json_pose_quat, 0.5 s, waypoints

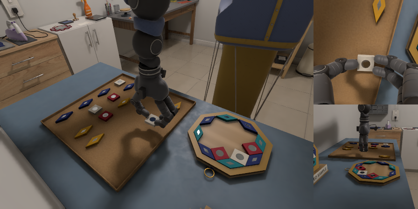R 749 -246 48, 0 -1 -100, 10 100 -1, 33, tips 0 -28 159, 15 27 160, -15 27 160. Camera 1103 -26 461, -67 -38 -64, -46 89 -5
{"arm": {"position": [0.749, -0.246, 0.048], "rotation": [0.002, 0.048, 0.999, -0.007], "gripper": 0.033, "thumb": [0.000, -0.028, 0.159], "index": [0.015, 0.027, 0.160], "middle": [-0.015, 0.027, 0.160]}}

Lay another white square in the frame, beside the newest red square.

{"arm": {"position": [0.713, -0.129, 0.054], "rotation": [-0.001, 0.063, 0.998, -0.004], "gripper": 0.019, "thumb": [0.000, -0.023, 0.157], "index": [0.015, 0.022, 0.158], "middle": [-0.015, 0.022, 0.158]}}
